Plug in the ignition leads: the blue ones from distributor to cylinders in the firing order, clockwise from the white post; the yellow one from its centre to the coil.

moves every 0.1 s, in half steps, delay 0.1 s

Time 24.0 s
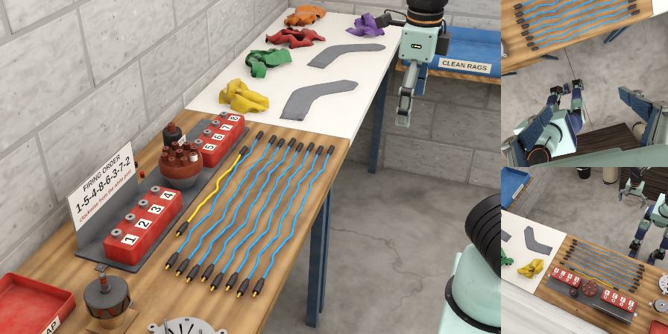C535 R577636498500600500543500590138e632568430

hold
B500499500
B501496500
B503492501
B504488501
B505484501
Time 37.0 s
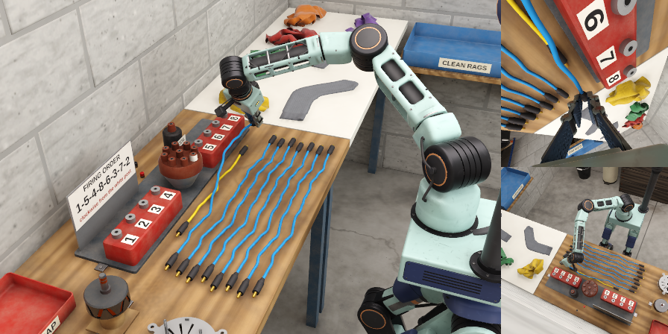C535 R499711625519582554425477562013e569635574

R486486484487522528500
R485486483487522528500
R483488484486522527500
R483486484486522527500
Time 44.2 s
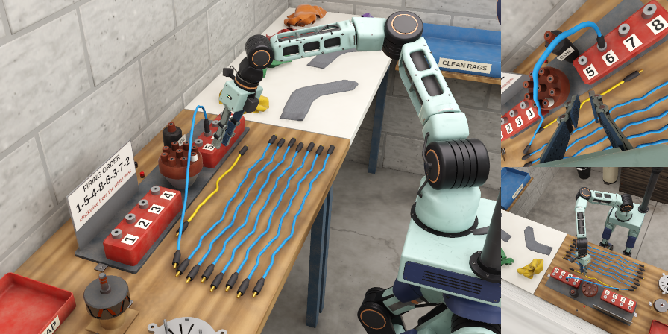C535 R475701577465594502567523571024e587629577

R496496427473518484500e462508494
R496496427473518484500
R497496428473518484500
R495496427473518484500
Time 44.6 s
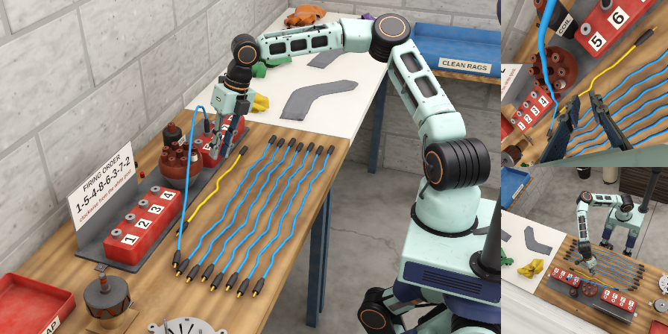C535 R475700561476596486579528555024e579630576

R493496428473518484500
R488500428473518484500
R483506426473520484500
R476512425473518484500
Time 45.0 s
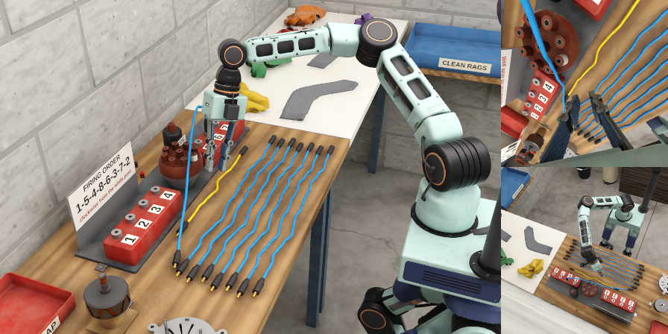C535 R472700545484594469589528537024e570633573

R469514424473518486500
R465516421473518486500e448538489
R466516423474518483500e450544488
R466516423473520484500e454540486
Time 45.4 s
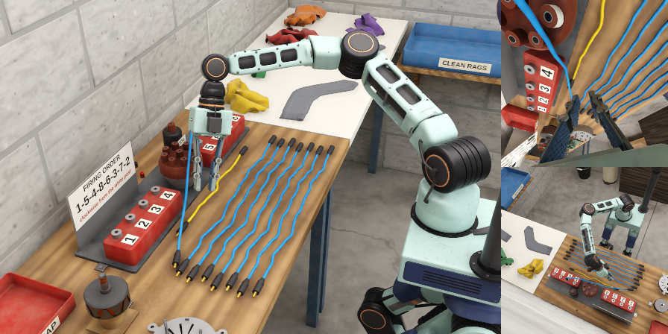C535 R466703530489588454595523521024e562638571

R465516421473520484500e460538486
R467516425473518486500
R466518423473518486500e462528480
R466518428473520486500e466520479
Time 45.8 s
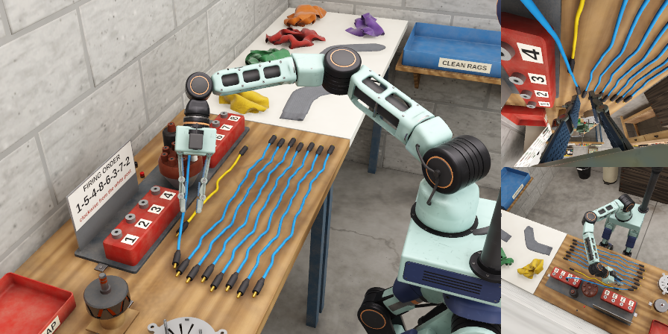C535 R458707513491578439599514503024e552647568

R468520433476518487500e472524482
R475526448479516488500e476526487
R483530464482514491500e486522493
R491528480487510495500e494520501
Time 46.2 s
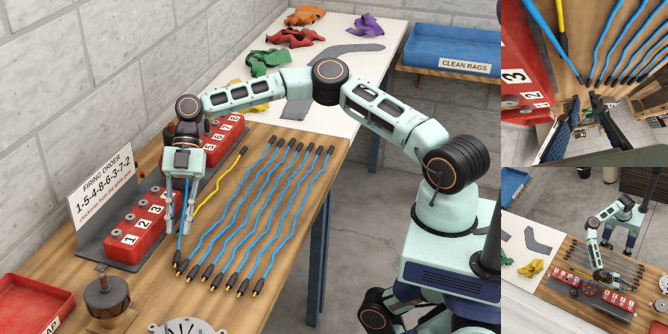C535 R452712500490568427599503489024e545652563

R497522493492504497500e498514501
R500514500e500504500
hold
hold
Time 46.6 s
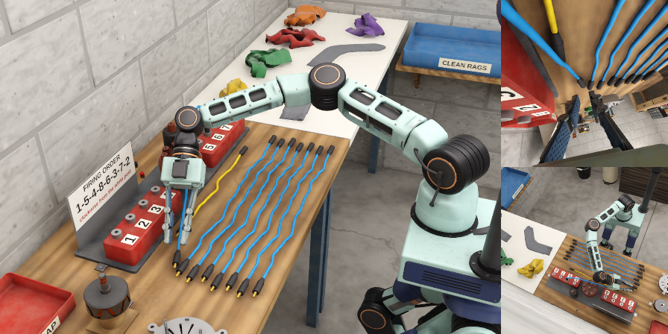C535 R451716498489564424599500486024e543655563

hold
R497506495508496498500
R497510488516492497497
R495510485519492498497
R497512488517492499500
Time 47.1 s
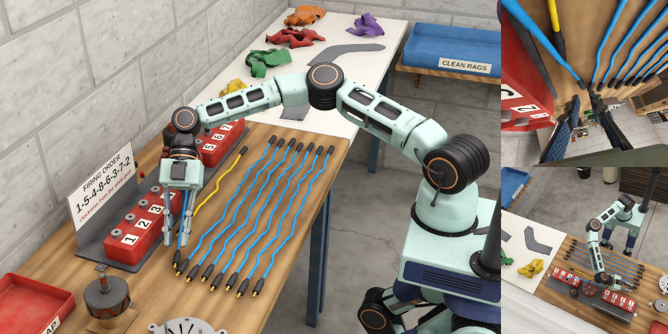C535 R450717497493568427599499489023e541653560

R499518494511494499500
R498526496
R500530500
R500530500
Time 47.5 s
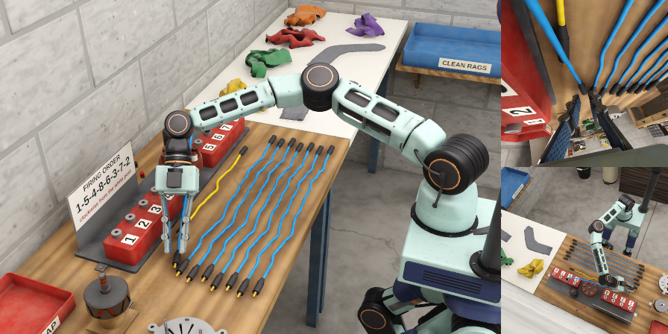C535 R450721495496574433600500493021e538652556

R500522500
R500510500
R500504500
hold
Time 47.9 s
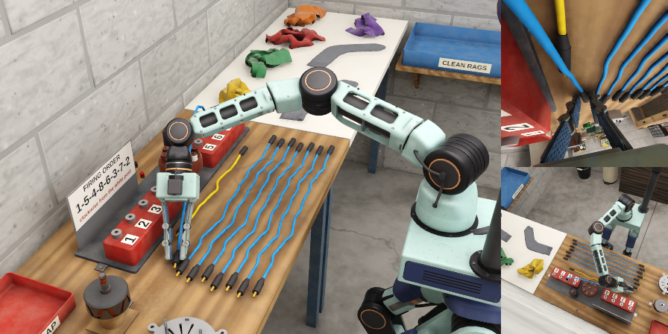C535 R450725495496574433600500493020e537655556

R500504500500500500480
hold
hold
hold
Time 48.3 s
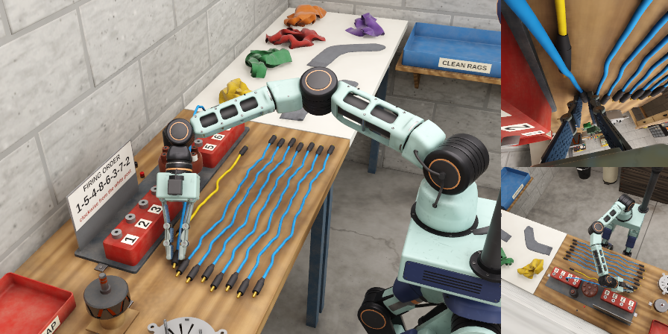C535 R450726495495574433600500493014e537655556

hold
hold
hold
hold
R502494499504498500500
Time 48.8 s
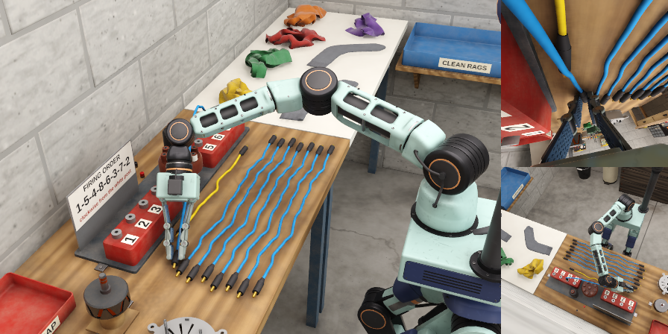C535 R450726495495574433600500493013e537655556

R502482499509494505500
R501460502516488510500
R499446507522484514500
R501444515525482515500
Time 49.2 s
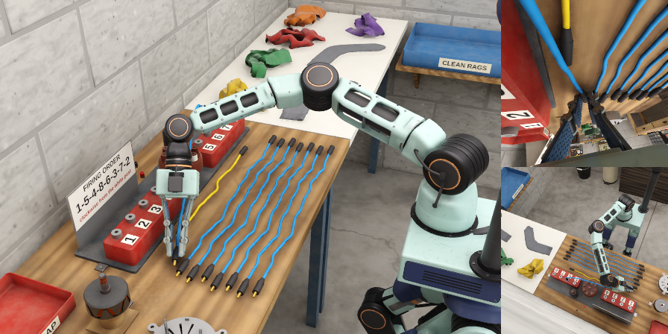C535 R450721496495578438600504498013e538650555

R502452528526482517500
R505462544526482517500
R505470553526480517500
R505476557527480516500
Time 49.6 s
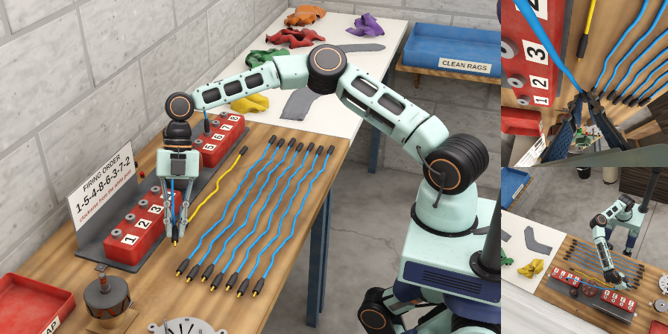C535 R451710503492589455597517516013e542635552

R504476556527482516500
R505476557528482518500
R505476557527482516500
R505474557527480516500
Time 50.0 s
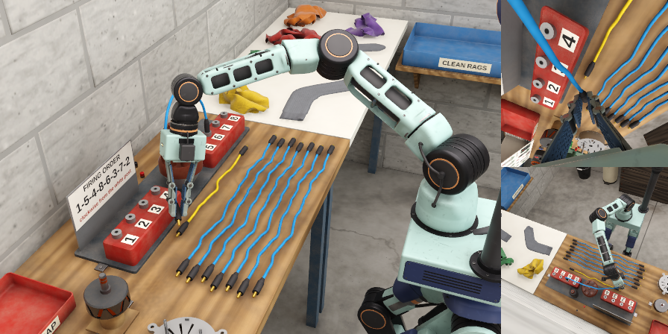C535 R452705514486595471592523531013e546629552

R505474557528480518500
R507474557528482518500
R505474557527482516500
R505476557526482517500
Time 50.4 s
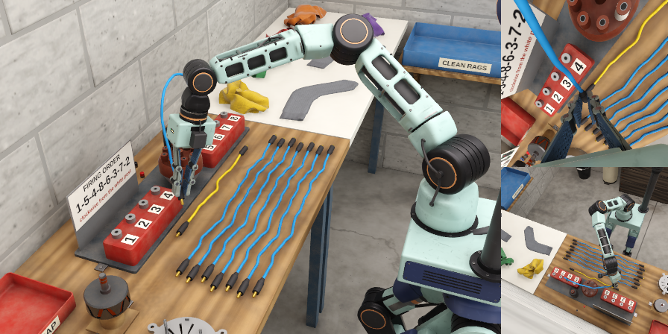C535 R453700527477597489583526550013e554620553

R505476557526482517500
R507474557527480516500
R505474557527480516500
R505474557527482516500
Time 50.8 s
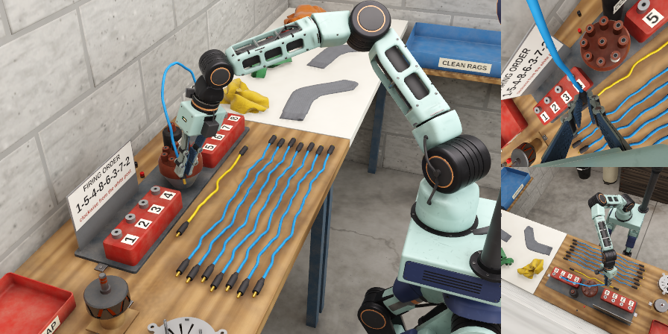C535 R454693541464593506570523568013e565611553

R505474557528482518500
R504474556528482518500
R504474556526482517500
R502476556526482517500
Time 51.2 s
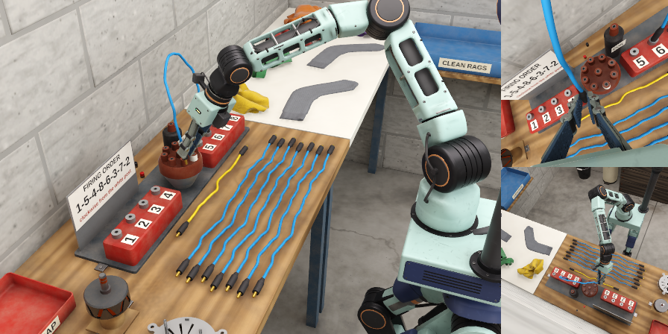C535 R455688553450585519557515581013e575605553

R500478555526482517500
R485486552525482515500
R469496546519486513500
R448510540516490510500
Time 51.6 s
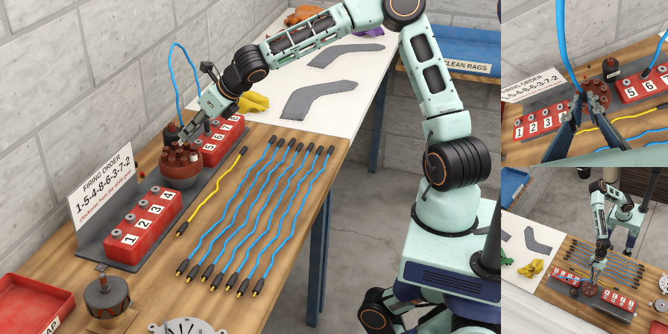C535 R454684564439575526545506589013e579603552

R439518531512494507500
R446524521507496506500
R465522514504498505500
R484516508
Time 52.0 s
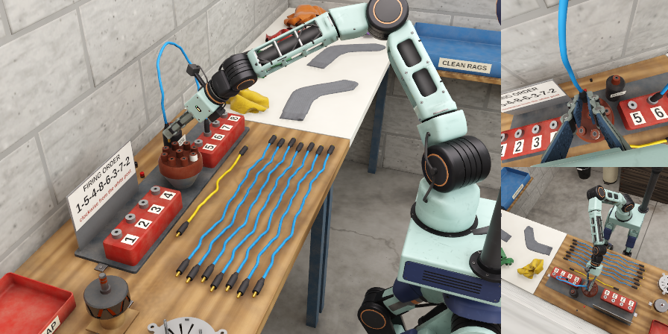C535 R442688571433569528539500592013e570610556

R496510502
R500504500
R502502499
hold
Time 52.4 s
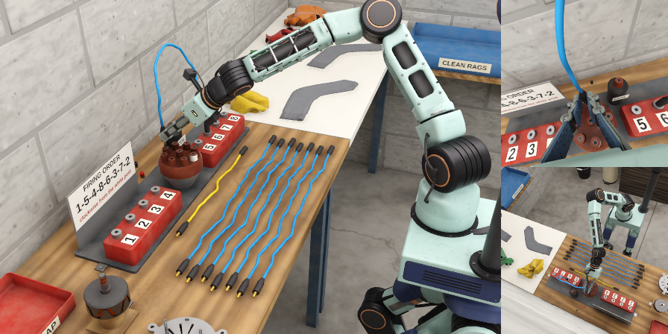C535 R441690572433568529539500592013e570611556

hold
hold
hold
hold
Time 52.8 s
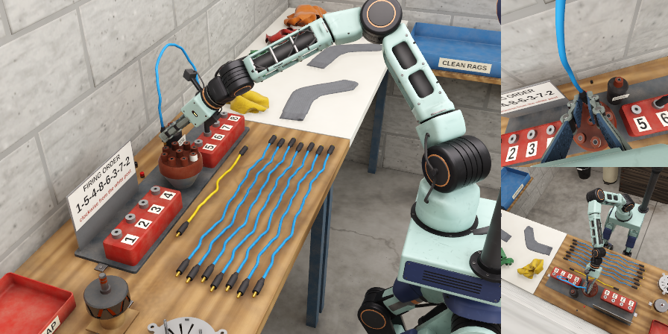C535 R441690572433568529539500592013e570611556

hold
hold
R500500500500498500500
R500504500
R500510500
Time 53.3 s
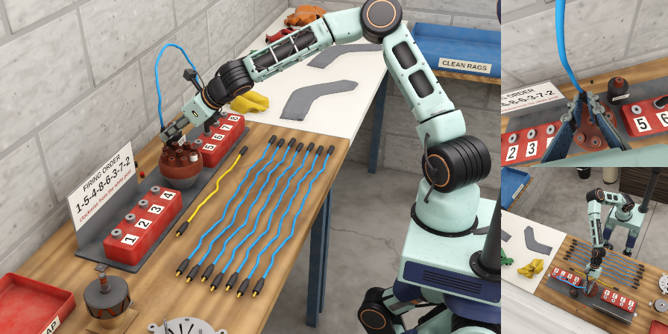C535 R441690572433568528538500592013e570611557

R500514500
R500516500
R500518500e495514509
R500524500499500498500e496520515
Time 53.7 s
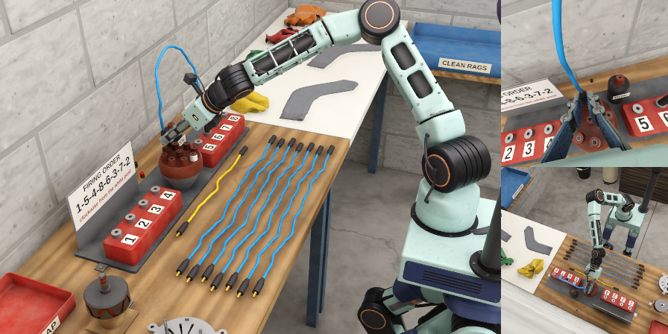C535 R441693572433568528538500592013e569612557

R500532500497500495500e492522517
R502538499497500493500e489520514
R502546499496500491500
R502556499495500489500
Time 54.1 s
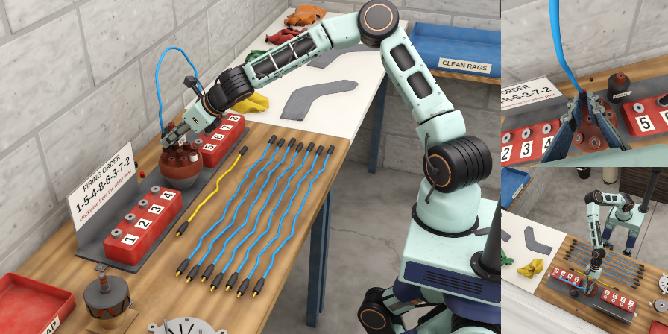C535 R441696572433569528538499592014e568615559

R504556498
hold
R503550501
R503536501495500489500
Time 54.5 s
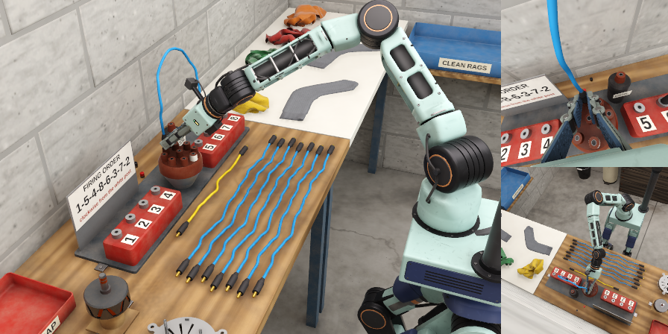C535 R441696572432567529538499592013e568615559

R500522500497502493500
R500508500498502496500
R498500501499500498500
R498498501
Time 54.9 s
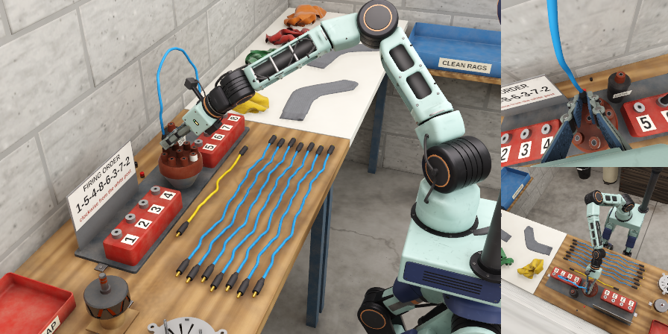C535 R441696572432568529539499592013e569615559

hold
hold
R500498500500500500510
hold
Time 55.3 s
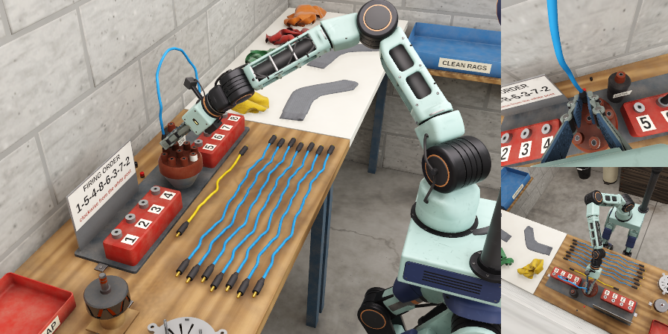C535 R441695572433568528538499592015e569615559

hold
hold
R505500497498502501500
R519496493497502499500
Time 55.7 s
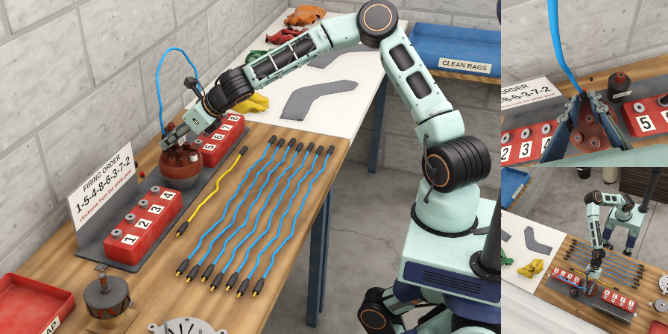C535 R441695572433568528539500592024e569614559

R535492486494504496500
R552490473487510495500
R554490468481514493500
R548492466476518491500
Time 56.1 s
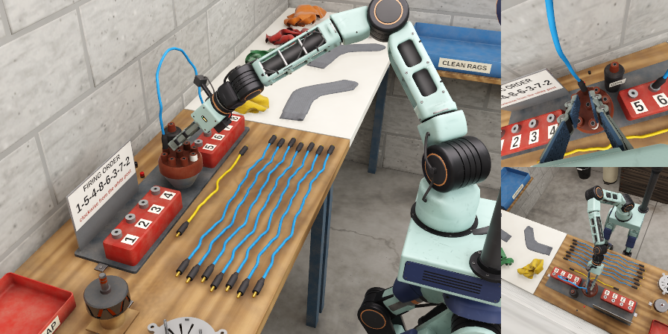C535 R450693567436572527544505590024e574610558

R538494464472520491503
R533496462469520490500
R531496463468520489503
R530496466470520488500
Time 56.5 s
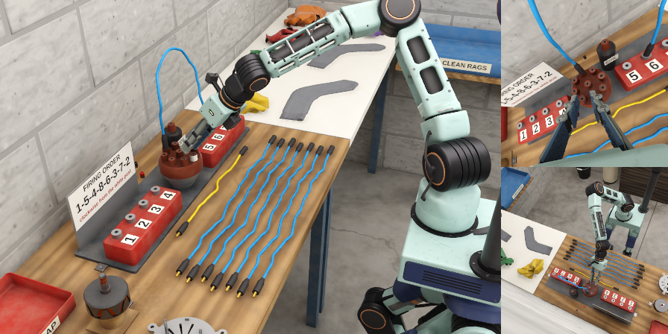C535 R459692559445582518559522578028e580608558

R529496464470522488500
R529496462469522490500
R529496464469522490500
R530496466468520489500
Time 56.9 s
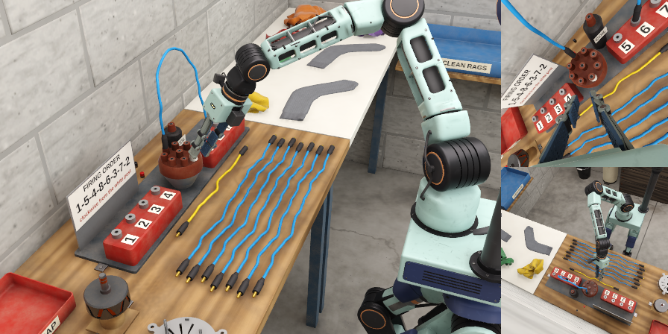C535 R466691551454588507573533560028e582608559

R529494464471520489504
R530496466471522489500
R529496464471520489505
R530496466468520489500
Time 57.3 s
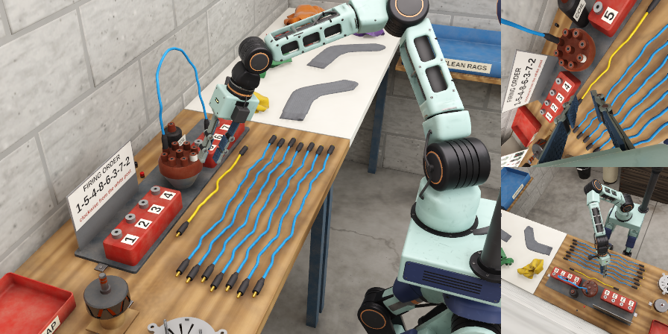C535 R471690544460591495582538542033e584608560

R524496467469520490500
R516502468469522490500
R502510472468522489500
R486520480471520489500
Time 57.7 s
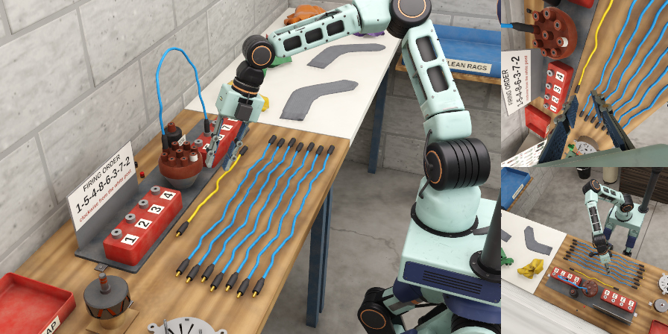C535 R476690536464591480590539518033e586610563

R474528481471520489500
R468530484469522490500
R466530485469522490500
R466530485469522490500
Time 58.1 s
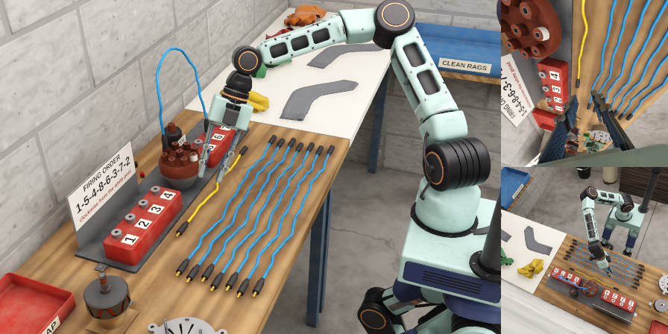C535 R470695533467587464594533495033e580618568

R466530485472522491500
R465528486472520491500
R465530486469520490500
R466530485469522490500
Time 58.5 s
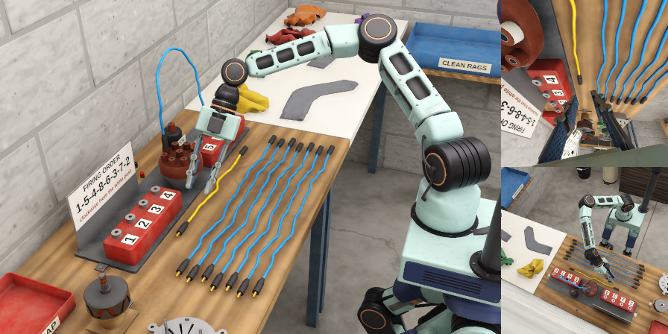C535 R462702529467580450594523474033e572628572

R466530485472522491500
R469530486472522493500
R473534489474520492500
R481538493479516492500
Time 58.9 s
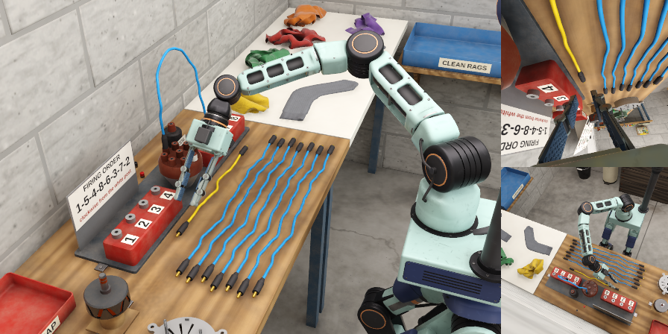C535 R455710526462569438588506453033e566642576

R488536494485512496500
R496526497490506498500
R500516500496504500500
hold
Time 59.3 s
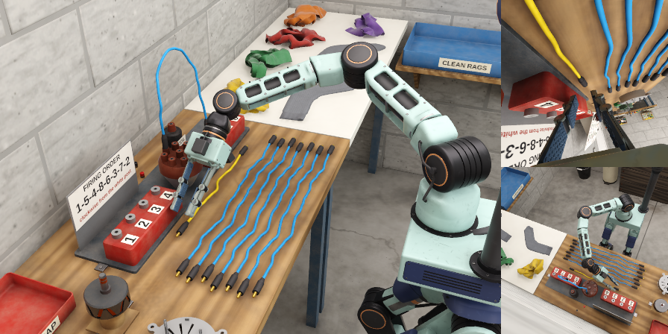C535 R453716525461564434586500448033e565648577

R501502502500500500500
R500500500
hold
hold
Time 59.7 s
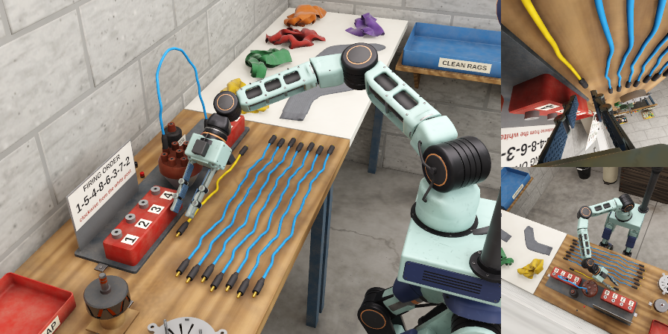C535 R453716525460564434585500448033e565649577

R500510496
R499522489500498500495
R498528487500496500500
R498526490500496500500
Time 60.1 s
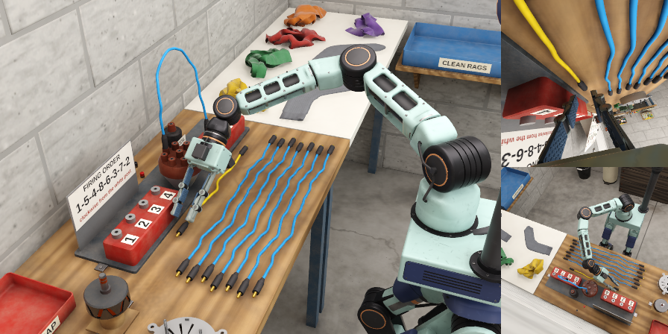C535 R453720523461564434586500449027e564651577

R499528494
R500528496
R501522497e494500496
R500512500e495490494
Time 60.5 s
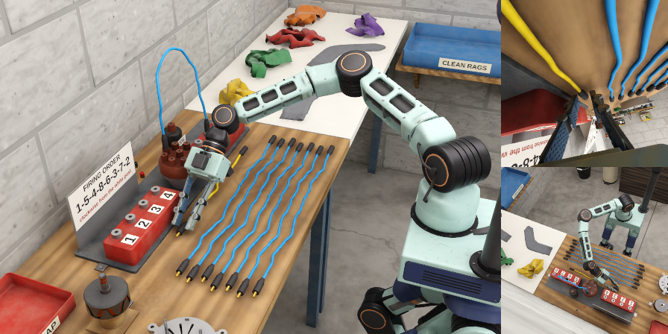C535 R453725522462564433587500450028e563654577

hold
hold
hold
R501504502502500499490
R501504502502500499490
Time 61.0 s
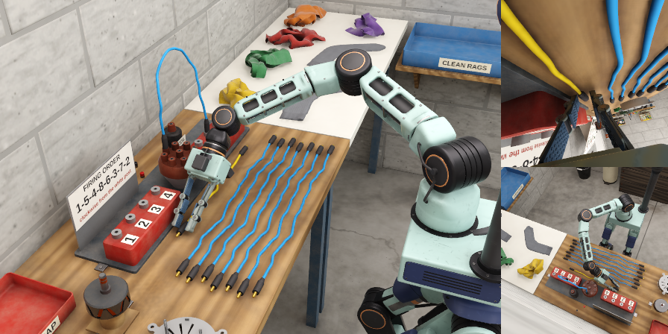C535 R453726522462564433587500450028e562652577

R501504502499500498490
R498504501499500498491
R500504500502500499483
hold
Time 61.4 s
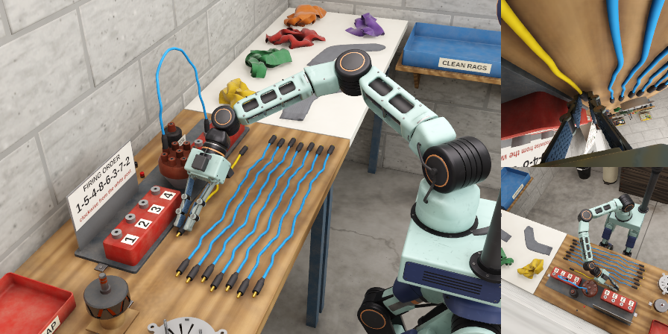C535 R453726523462564433587500450015e562652577

hold
hold
hold
hold
